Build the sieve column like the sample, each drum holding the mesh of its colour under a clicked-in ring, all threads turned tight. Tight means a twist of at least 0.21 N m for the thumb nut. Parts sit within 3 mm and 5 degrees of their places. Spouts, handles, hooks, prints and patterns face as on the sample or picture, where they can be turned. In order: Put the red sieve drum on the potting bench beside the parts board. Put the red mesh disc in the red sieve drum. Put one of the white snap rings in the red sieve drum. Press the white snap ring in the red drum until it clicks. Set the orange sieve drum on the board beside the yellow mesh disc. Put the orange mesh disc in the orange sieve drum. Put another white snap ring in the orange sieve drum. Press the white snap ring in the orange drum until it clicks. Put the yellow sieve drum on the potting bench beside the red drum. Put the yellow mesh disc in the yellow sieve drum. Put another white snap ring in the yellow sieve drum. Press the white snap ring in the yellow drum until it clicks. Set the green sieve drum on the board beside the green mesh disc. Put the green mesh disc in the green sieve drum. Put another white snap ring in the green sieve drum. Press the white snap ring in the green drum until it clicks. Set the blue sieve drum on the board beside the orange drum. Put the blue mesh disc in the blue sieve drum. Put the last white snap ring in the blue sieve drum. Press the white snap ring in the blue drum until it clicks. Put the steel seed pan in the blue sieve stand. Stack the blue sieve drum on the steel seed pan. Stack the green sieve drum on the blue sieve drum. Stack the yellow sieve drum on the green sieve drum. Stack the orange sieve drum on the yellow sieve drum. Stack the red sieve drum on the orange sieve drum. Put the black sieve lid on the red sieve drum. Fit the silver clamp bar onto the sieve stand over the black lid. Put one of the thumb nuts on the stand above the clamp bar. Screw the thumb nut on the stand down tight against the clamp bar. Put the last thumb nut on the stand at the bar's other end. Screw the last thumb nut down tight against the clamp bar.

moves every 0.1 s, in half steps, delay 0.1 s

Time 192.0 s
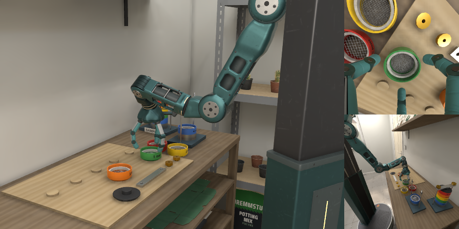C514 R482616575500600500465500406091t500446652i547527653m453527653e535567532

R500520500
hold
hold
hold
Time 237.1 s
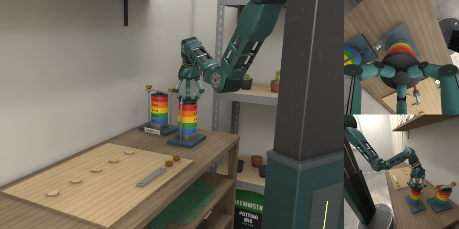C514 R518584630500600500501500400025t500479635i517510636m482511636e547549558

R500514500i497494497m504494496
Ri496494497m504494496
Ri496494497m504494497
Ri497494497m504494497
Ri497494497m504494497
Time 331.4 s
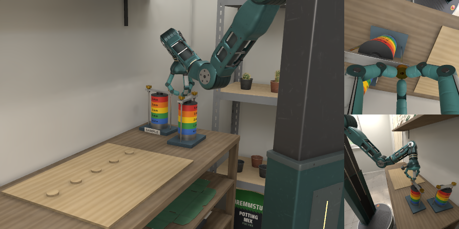C514 R511576617500600500436500424019t500482637i515509637m485509637e537546556

R502498499500394500500
R502500499500394500500
R501502502500402500500
R501510502501438502500
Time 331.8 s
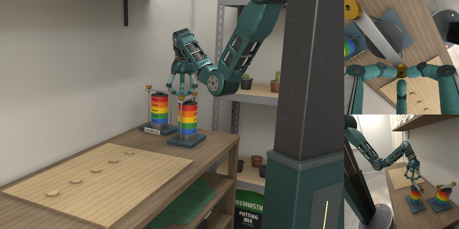C514 R511575616500600500505500400019t500482636i515509637m485509637e544551552

R500516500501482502500
R499514498500538500500
R499510498499582498500
R500510500498604499500t500500501
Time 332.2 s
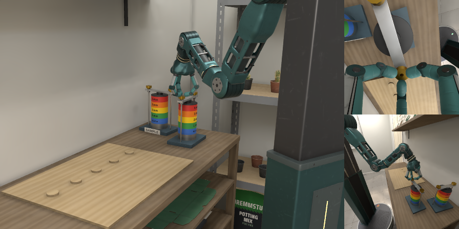C514 R511577617499600500522501402019t500482636i515509636m485509636e546552551

R500508500498608499500
R500508500499610498500i501501501
R500506500499602498500
R500498500499566498500t500500502i501501502
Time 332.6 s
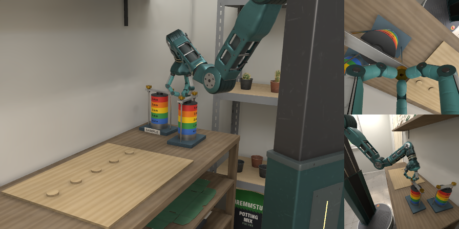C514 R511577616499600500450499413018t500482635i515509636m485509636e539548555

R500492500499522498500
R500492500500466500500i501500501
R500494500500420500500
R502498499500398500500t500500499i500500499
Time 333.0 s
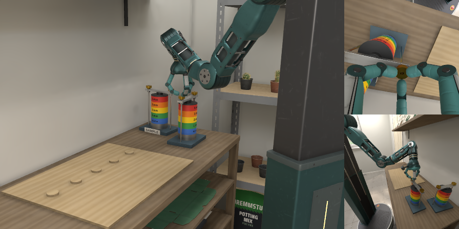C514 R511576617500600500436499424019t500482637i516509637m485509637e537546557

R502498499502394499500
R502500499501394502500
R501502502501402502500
R501508502500438500500
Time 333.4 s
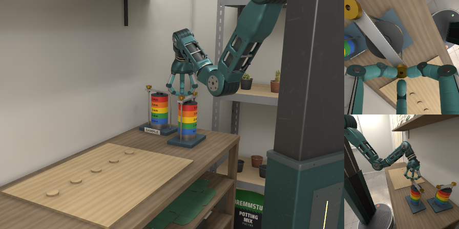C514 R511575616500600499505499400019t500482636i516509636m485509637e544551552

R500516500500482500500
R499514498500538500500
R499510498500582500500
R499510498499604498500i500500501
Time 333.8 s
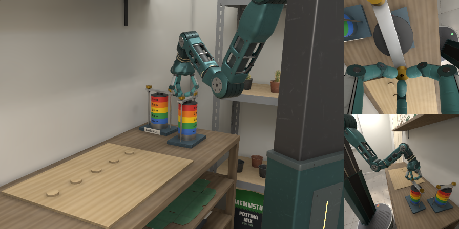C514 R511577617500600500522500402019t500483636i516509636m485509636e546552552

R500508500498608499500t500499501
R498508501498610499500
R498506501499602498500
R500498500501568498500t500499502
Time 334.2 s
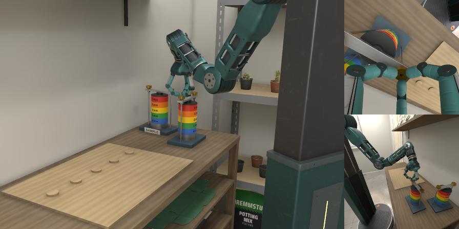C514 R511577616499600499450499413018t500483635i515509636m485509636e539548555

R500492500499522498500i500500502
R500492500500464500500i500500501
R500494500500420500500
R501498498500398500500t500500499i500500499
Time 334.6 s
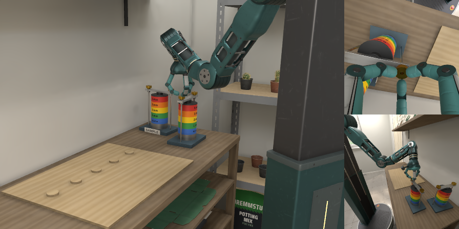C514 R511576617500600500436499423020t500482637i516509637m485509637e537546556

R502498499500394500500
R502500501500394500500
R501500502502402501500
R501500502502438501500
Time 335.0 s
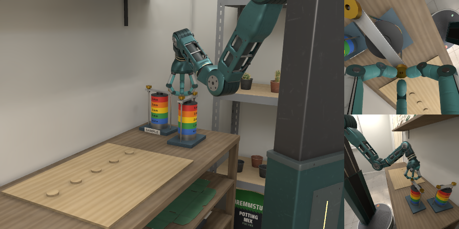C514 R511575616500600499505499400019t500482636i515509636m485509637e544551552

R500500500
R500498500500496500500
R499500498
hold
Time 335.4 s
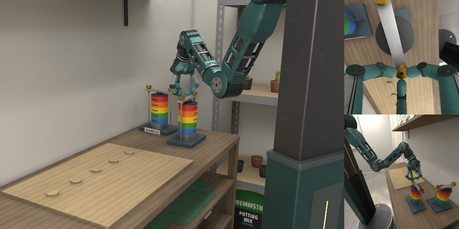C514 R511575617500600500533500406019t500482636i515509636m485509637e546552552

hold
hold
R500508500
R500516500498508501500
R502514499498542501500
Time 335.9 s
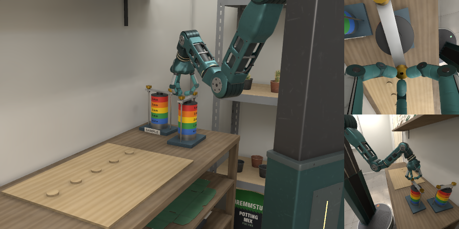C514 R511576617500600500533500405019t500482636i515509636m485509637e547552552

R502510499498582501500
R500508500499602498500t500500501
R500508500499608498500
R500508500499608498500
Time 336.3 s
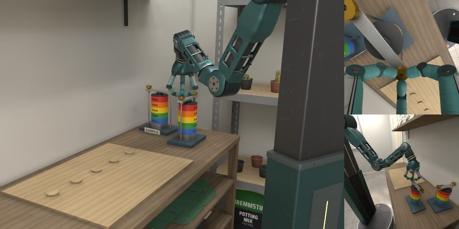C514 R511577616499600500486500401019t500482636i515509636m485509636e543551552

R500506500499602498500i501500501
R501498502499566498500t500500502
R501492502498520499500i501500502
R500492500498462501500i500500501
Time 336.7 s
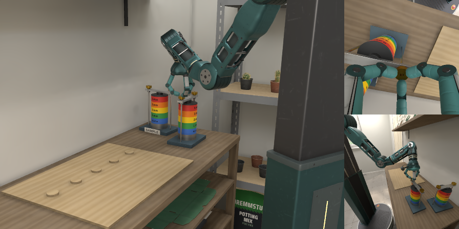C514 R511577617500600500428500430019t500482636i515509636m485509636e536546557

R501494498500420500500t500500499
R503498497500398500500t500500499i499500499
R502498499500394500500
R501500502501394502500
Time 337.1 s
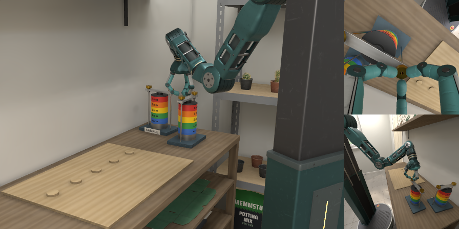C514 R511576616500600499467499406019t500482637i516509637m485509637e540549554

R501502502502402501500
R501510502502438501500
R500516500500482500500
R499512498498538501500
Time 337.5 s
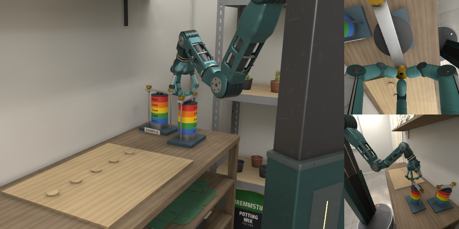C514 R511576617500600500531500405019t500482637i515509636m485509637e547552552

R499510498498582501500
R499510498498604499500
R500510500499608498500
R498508501499610498500t500500501i501500501
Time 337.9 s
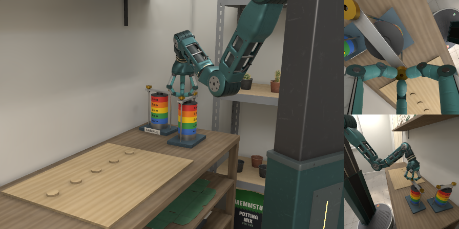C514 R511577617499600500486500401019t500482636i515509636m485509636e543551552

R498506501499604498500
R498498501499568498500
R498492501499520498500t500499502
R500490500499464498500
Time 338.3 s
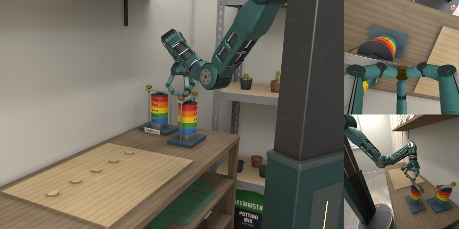C514 R511577617499600500429499430019t500482636i515509636m485509636e536546557

R501494498500420500500t500500501
R503498497500398500500t500500499
R502498499500394500500
R502500501500396500500
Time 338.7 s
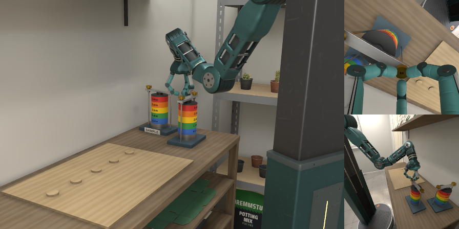C514 R511576616500600499467499405020t500482637i516509637m485509637e540549554

R501502502501402502500
R501510502501436502500
R500516500501482502500
R499514498500538500500
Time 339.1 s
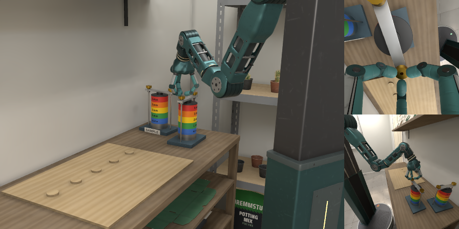C514 R511576617500600500531500405020t500482636i516509637m485509637e547552552

R499510498499582498500
R498508499498604499500t500501500
R498508501499610498500
R498508501499610498500
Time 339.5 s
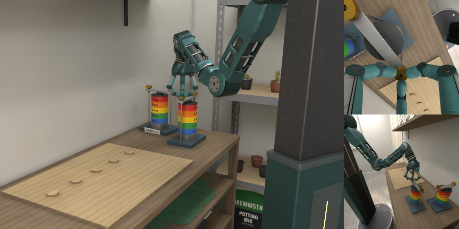C514 R511577616499600500486499401019t500481637i515509636m485509636e543551552

R499506502499602498500
R499498502499566498500
R499490502501522498500i501501502m499501502
R498490501500464500500
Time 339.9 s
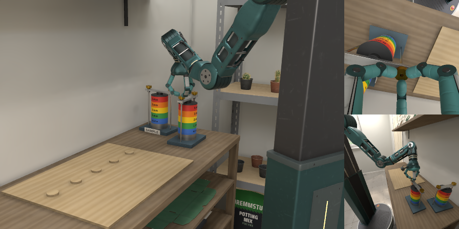C514 R511577616499600499429499430019t500482637i515509636m485509636e536546557

R499494498500420500500
R503498497500400500500i499500499m500500499
R504498499502396499500
R502500501501394502500
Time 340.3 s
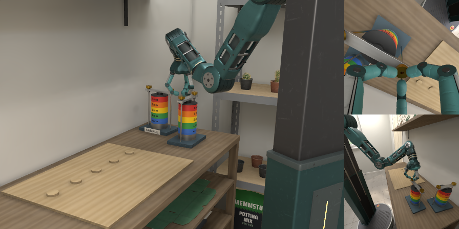C514 R511576616500600499467499406020t500482637i516509637m484509637e540549554

R501500502501400502500
R501500502501436502500
R500500500500476500500
hold
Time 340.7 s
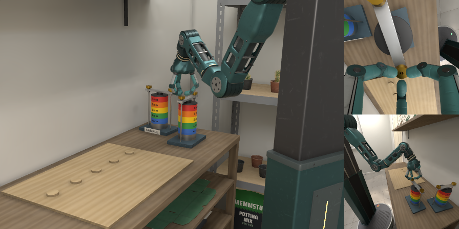C514 R511575617500600500531500405019t500482636i515509636m484509636e546552552

hold
hold
R500510500
R500518500500508500500
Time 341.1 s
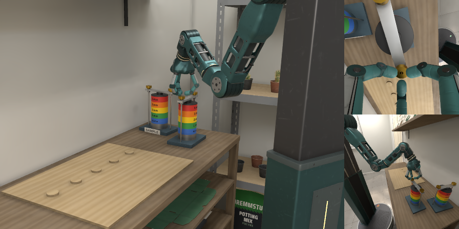C514 R511575617500600500532500405019t500482636i515509636m484509636e546552552

R499516498500542500500
R499510498500580500500
R499508498499602498500t500499501i500500501m500500501
R499508498499608498500
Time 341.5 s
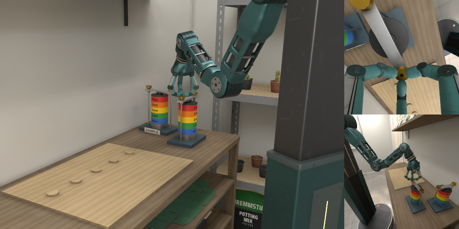C514 R511577617499600500505500400018t500483635i515509635m485509636e545552552

R498508499498608499500t500499502
R499506498498602499500i501501502m499500502
R500498500499566498500t500499502
R500492500499520498500
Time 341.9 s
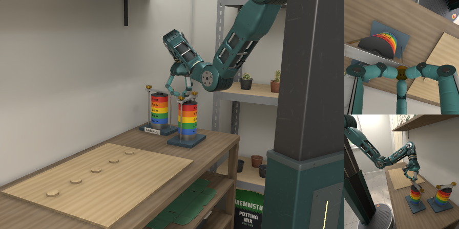C514 R511577617499600500435499424018t500483636i515508636m485508636e537547556

R500492500500462500500
R499494498500418500500
R503498497500398500500t500500499i500500499m500500499
R504498499500396500500
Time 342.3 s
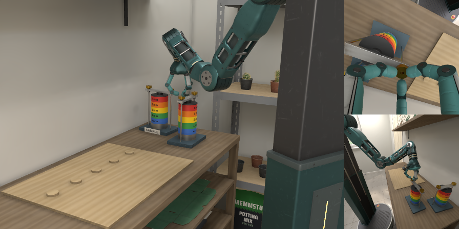C514 R511576617500600500450500413020t500482637i516509637m484509637e538548555

R502500501500394500500
R499502502501402502500
R499510502501438502500
R500516500500482500500
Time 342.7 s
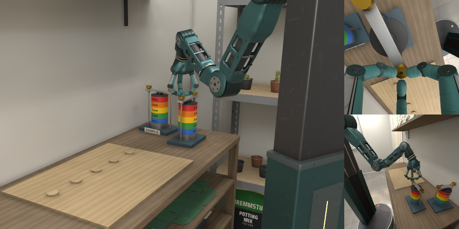C514 R511576617500600500522500402019t500482636i516509636m485509636e545552552

R501514498500538500500
R499510498500582500500i500500501
R499508498498604501500
R499508498498608499500t500501500m499500502
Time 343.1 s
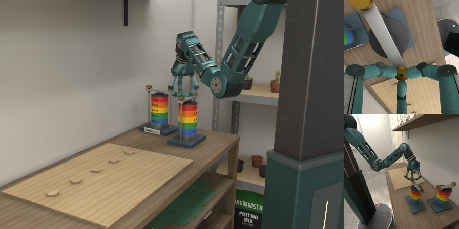C514 R511577617499600500505500400019t500481636i515509635m485509635e545552552

R498508501499610498500i501501502
R498506501499602498500i501501503
R498498501499568498500t500502500m499501503
R498490501499522498500
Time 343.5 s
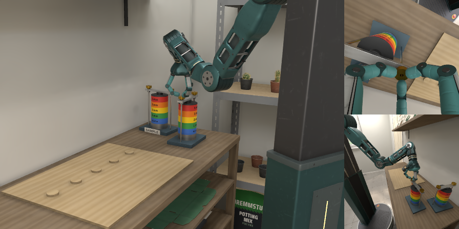C514 R511577616499600500436499423019t500481637i515509635m485509635e537547556

R498490501499464498500i502501502
R499494498500420500500i501500500
R503498497502398499500t500499500i500500499m500500499
R504498499502394501500t500499500
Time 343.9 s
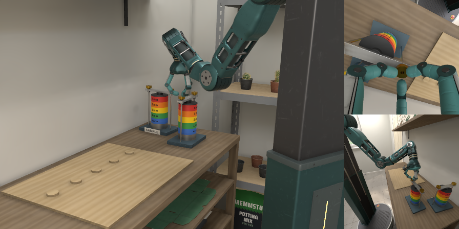C514 R511576617500600499450499414020t500483637i516509638m484509638e538548555

R502500499500394500500m501500499
R501502502500402500500
R499510502500436500500
R500518500501482502500
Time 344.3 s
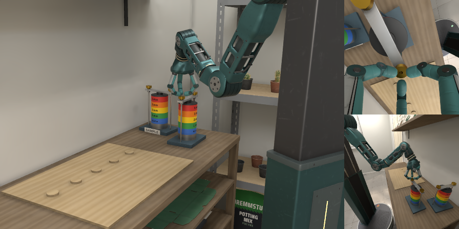C514 R511576616500600500522500402020t500482637i516509637m484509637e545552552

R501514498500538500500
R501510498500582500500
R500510500498604499500
R500510500498610499500
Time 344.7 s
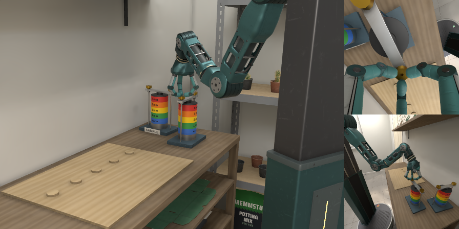C514 R511577616500600500506501400018t500483636i515509636m485508636e545552551

R500510500499610498500m499501501
R500508500499604498500
R500500500499568498500
R500492500499522498500t500499502
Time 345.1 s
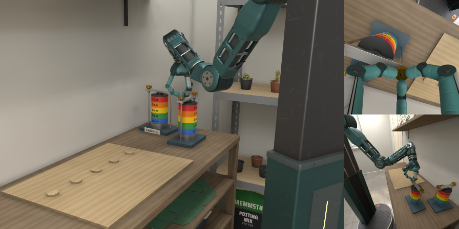C514 R511577616499600500436500423018t500483635i515509636m485508636e537547556

R500490500500464500500i501501502
R499494498500420500500i500500501
R503498497500400500500t500500499i500500499
R504498499500396500500i499500499
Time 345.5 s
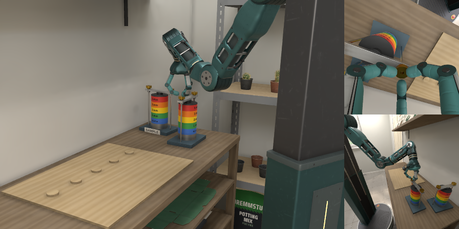C514 R511576617500600499450499413020t500482637i516509637m484509637e538548555

R502500501500394500500
R501500502502400501500
R499500502502436501500
R500500500500476500500
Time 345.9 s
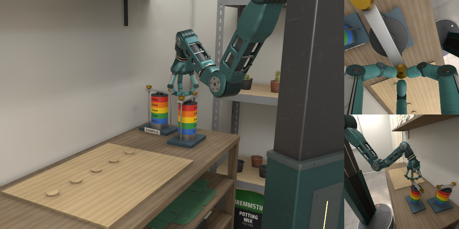C514 R511576616500600500522500402020t500482636i515509636m484509637e546552552

hold
hold
R500510500
R500518500500508500500
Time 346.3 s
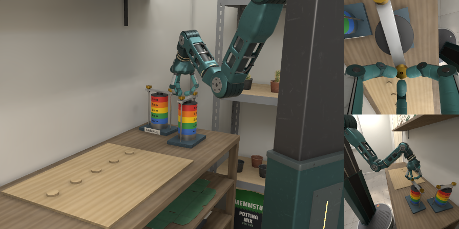C514 R511576616500600500532500405020t500482636i515509636m484509637e546552552

R502514499498542501500
R501510498498580501500
R500510500500602500500t500500501
R498508501499608498500
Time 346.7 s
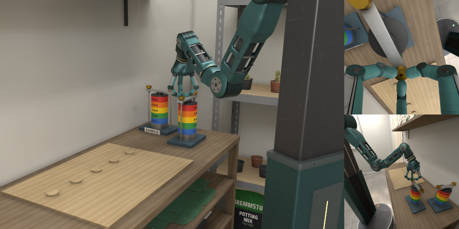C514 R511577616499600500505500400018t500482635i515508636m485509636e545552552

R498508501499608498500
R500506500499602498500t500500502i501501502
R500498500499566498500
R500492500498520499500t500499502i502501502
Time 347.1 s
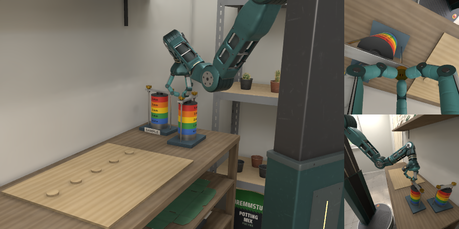C514 R511577616499600501435500424018t500483636i515509636m485509636e537547556

R500492500498464501500
R502494499500420500500t500499500i500500499
R501498498502398499500t500500499
R502498499500394500500
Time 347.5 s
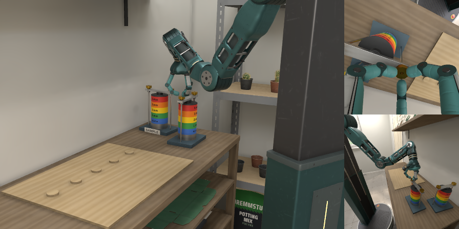C514 R511576617500600499450499414020t500482637i516509637m484509637e539548555

R502500499500394500500
R501502502501402502500
R501510502501436502500
R500516500500482500500
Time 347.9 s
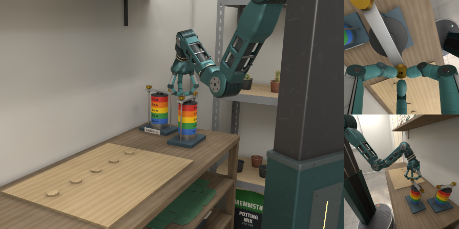C514 R511576616500600500522500402019t500482636i516509636m484509637e546552552

R499514498500538500500
R499510498500582500500
R499510498498604499500i500500501
R500508500498610499500
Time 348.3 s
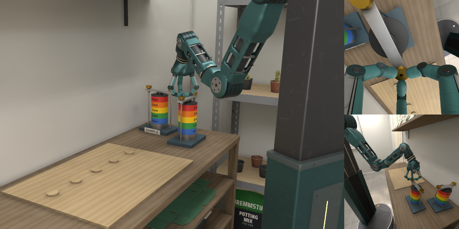C514 R511577616499600500506500400019t500482636i515509636m485509636e545552551

R500508500499610498500
R500506500499604498500t500499502
R500498500499568498500i501500502
R500492500499522498500
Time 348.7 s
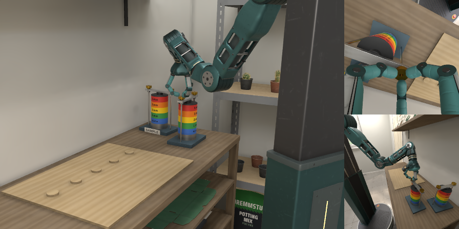C514 R511577616499600500436499423018t500483635i515509636m485509636e537547556

R500492500499464498500
R500494500500420500500i500500499
R502496499500398500500t500500499
R502498499501394502500
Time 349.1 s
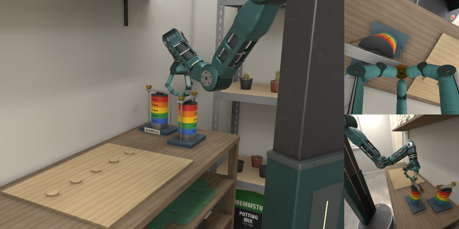C514 R511576617500600499450499414020t500482637i516509637m484509637e538548555

R502500499501394502500
R501502502502402501500
R501510502502438499500
R500518500500482500500
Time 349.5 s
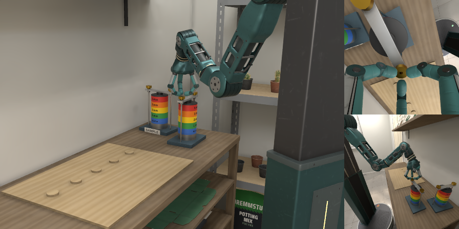C514 R511576616500600500522500402020t500482636i516509636m484509637e546552552

R499514498498538501500
R499510498498582501500
R499508498499604498500t500500501i500500501
R500508500499610498500m501500500
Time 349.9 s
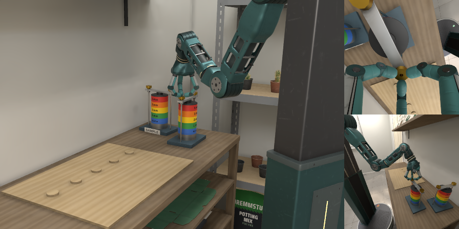C514 R511577616499600500505500400019t500482635i515509635m485509636e545552552

R500508500499610498500t500503498i495497497m505497497
R500506500499602498500t500507496i491495494m509495494
R500498500499566498500t500508496i490494493m510494493
R500488500500522500500t500505499i494497497m506497497
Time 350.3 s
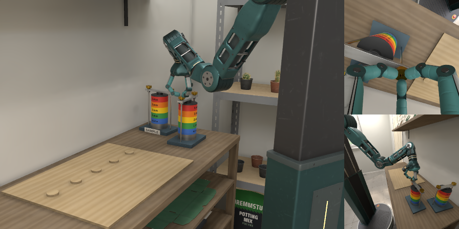C514 R511578616499600500436500423011t500485634i512507633m489507633e537547556

R500486500500464500500t500494504i507504505m493504505
R501494498500420500500
R501498498500398500500
R502500499500394500500i503502502m496502502
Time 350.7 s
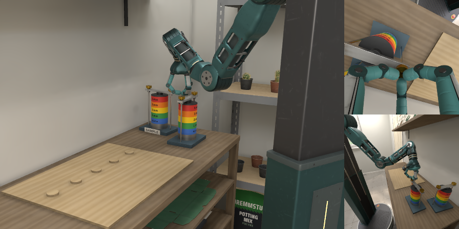C514 R511576616500600500450499414012t500484635i512507634m488507634e539548555

R501500502500394500500
R501500502502402499500
R501500502502436501500
hold
